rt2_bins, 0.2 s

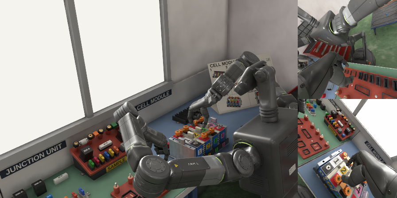R 361 44 1020, 0 0 -100, 94 35 0, 20, tips 15 22 124, 15 71 125, 6 43 74, -10 40 66, -22 39 60. L 328 335 1004, 0 -1 -100, 76 65 0, 20, tips 15 -22 124, 15 -71 126, 7 -43 74, -10 -40 66, -22 -39 59. Base. Camera -412 1020 1724, 68 -61 -41, -69 -72 -8

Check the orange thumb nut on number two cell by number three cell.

0 118 122 118 128 128 156 203 128 128 128 128 128 128 128 128 128 128 128 128 128 128 128 128 128 128 128 128 128 201 128 128 128 128 128 128 128 128 128 128 128 128 128 128 128 128 128 128
